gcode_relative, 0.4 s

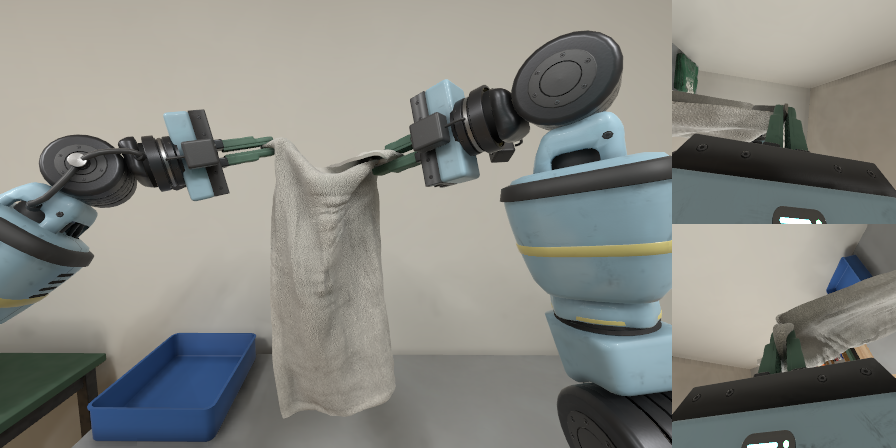R 593 -68 636, 72 66 -23, -16 -15 -97, 9. L 611 108 663, 49 -84 24, -12 21 97, 5. Base. Head 0 6. Camera 202 0 585, 100 0 -10, 0 -100 0

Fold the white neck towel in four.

T1 G91 G1 X2.3 Y11.3 Z-29.7 A-0.5 B0.2 C2.4 S4.4
T2 G91 G1 X0.1 Y6.4 Z29.9 A6.6 B3.5 C4.5 S0.0
